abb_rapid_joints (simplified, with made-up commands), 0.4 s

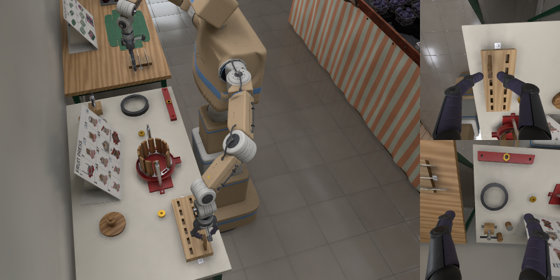R joints 118 45 -128 106 -68 14 57, 380 -348 314, 0 0 -100, 0 100 0, 126, tips 0 -74 146, 0 74 147. L joints 83 75 -120 63 -55 14 -98, 273 651 159, 0 0 -100, 100 -1 0, 24, tips 0 21 146, 0 -20 147. Torso joints 661. Base. Camera 456 1266 1537, -20 -61 -77, -96 29 1
T_ROB_R: MoveAbsJ [118.4,44.9,-128.1,106.2,-68.1,14.0,57.4], v10, fine, tool0;
T_ROB_R: g_MoveTo 126.1;
T_ROB_R: Set_thumb [0.0,-74.4,146.1];
T_ROB_R: Set_index [0.0,73.7,146.7];
T_ROB_L: MoveAbsJ [82.7,75.0,-120.3,62.6,-54.7,14.3,-97.9], v10, fine, tool0;
T_ROB_L: g_MoveTo 24.4;
T_ROB_L: Set_thumb [0.0,21.0,145.8];
T_ROB_L: Set_index [0.0,-20.0,146.6];
Set_torso [660.7];
Set_base [0.0,0.0,0.0];

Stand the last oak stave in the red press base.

T_ROB_R: Set_index [0.0,73.6,146.8];
T_ROB_L: MoveAbsJ [82.8,75.2,-120.2,63.3,-54.8,13.9,-97.6], v10, fine, tool0;
T_ROB_L: g_MoveTo 24.9;
T_ROB_L: Set_thumb [0.0,21.3,145.9];
T_ROB_L: Set_index [0.0,-20.7,146.7];
Set_base [0.2,-0.1,0.0];
